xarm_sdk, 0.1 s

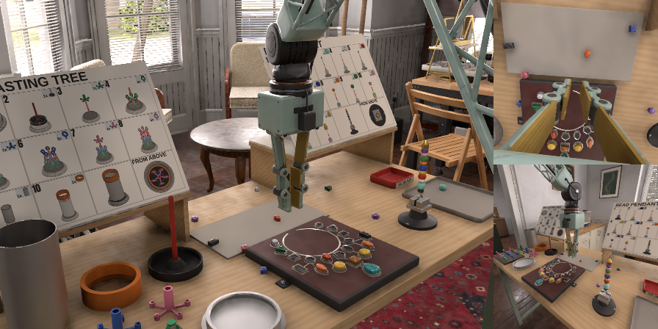R 759 -300 91, -2 1 -100, -8 -100 -1, 21. Base. Camera 7 457 559, 72 -60 -34, -65 -76 -2
arm.set_servo_cartesian([759.4, -300.0, 90.6, -179.6, 1.1, -4.6])
arm.set_gripper_position(100)
base.move(0.0, 0.0, 0.0)

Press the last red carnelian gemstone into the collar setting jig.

arm.set_servo_cartesian([808.2, -317.1, 79.6, -180.0, 0.3, -6.6])
base.move(0.1, 0.1, 0.0)
